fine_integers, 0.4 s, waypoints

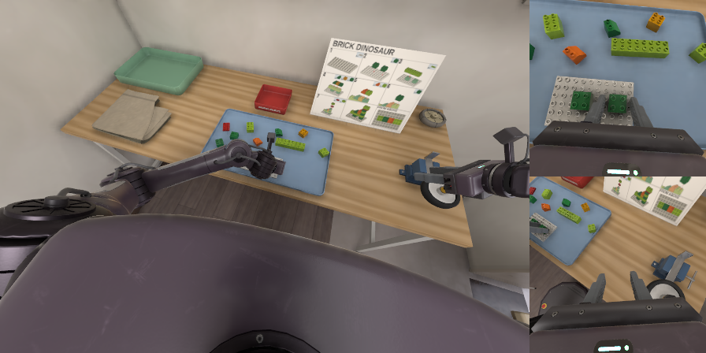R 449 -364 209, 48 32 -82, 56 -83 0, 44. L 487 75 33, 56 -5 -83, -8 -100 0, 44. Camera 117 13 634, 45 11 -88, 24 -97 0
44905,-36378,20912,-27112,-8367,-8577,4426,48728,7463,3328,29779,-1243,9170,4440

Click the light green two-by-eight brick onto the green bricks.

44858,-36363,20921,-27111,-8373,-8580,4426,48674,7468,3359,29789,-1244,9132,4440
